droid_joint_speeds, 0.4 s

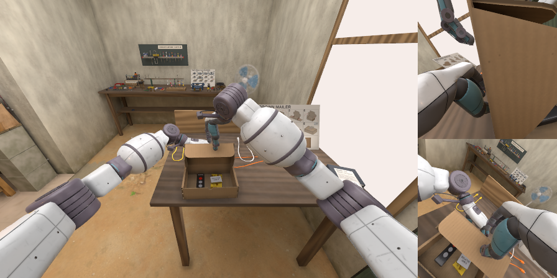R joints 88 24 -46 103 40 -95 38, 791 -17 1050, 0 0 -100, 97 25 0, 42, tips 19 25 153, 30 88 155, 6 88 155. L joints 90 25 -60 60 117 -67 -62, 848 1 888, -13 -40 -91, -14 91 -38, 24, tips 21 -36 153, 29 -80 155, 6 -81 155. Torso joints 437. Base. Head 0 31. Camera 226 0 1413, 85 0 -52, 0 -100 0

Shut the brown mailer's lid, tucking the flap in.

[-0.22, 0.14, -0.02, 0.39, -0.26, 0.14, 0.16, 0.84, 0.002, 0.032, -0.006, 0.000, -0.026, -0.005, 0.000, -0.016, -0.002, 0.00, 0.00, 0.00, -0.01, 0.00, 0.00, -0.01, 0.80, 0.000, 0.000, 0.000, 0.000, 0.000, 0.000, 0.000, 0.000, 0.000, 0.000, 0.000, 0.000, 0.000, 0.00, 0.00]
